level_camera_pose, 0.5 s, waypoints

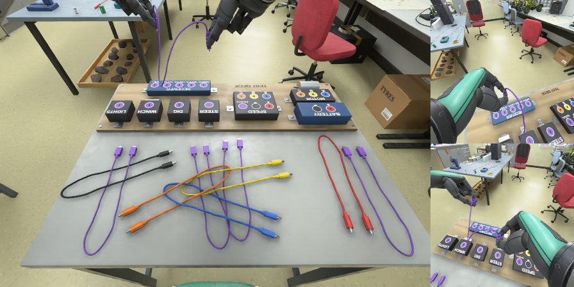R -9 173 436, -55 84 3, 5 -1 100, 2, tips 14 35 125, 16 59 127, 7 45 64, -10 43 57, -22 41 51. L -157 174 550, 54 84 0, 0 0 -100, 2, tips 14 -36 124, 16 -60 125, 7 -45 63, -10 -43 56, -22 -41 52. Base. Head 0 40. Camera 399, 0 77 64, 100 0 0
R498543359445584503505499600002t500500500i500500500m500500500r500500500l500500500 L461543388554584500500500400002t500500500i500500500m500500500r500500500l500500500 B500500500 E500500

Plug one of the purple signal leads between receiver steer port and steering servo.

R497544359445584503505499600000t502510497i501490497l501499501 L460544388554584500500500400000t501494498i501506498 E501500
